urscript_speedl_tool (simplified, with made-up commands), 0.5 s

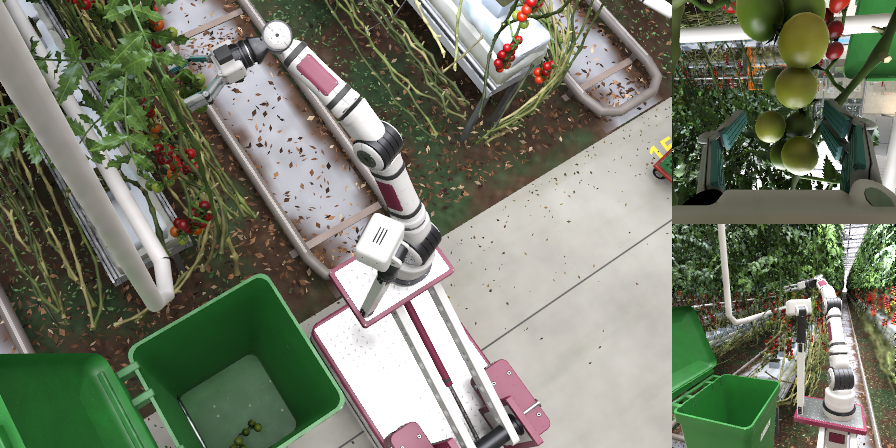R -228 1335 868, -87 23 -44, 45 -1 -89, 93. Camera 2789, 9 92 37, 100 -10 0

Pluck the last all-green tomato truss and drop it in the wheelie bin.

speedl(in_tool([0.000, 0.001, -0.001, 0.00, 0.00, 0.00]), a=5)
rq_move(148)
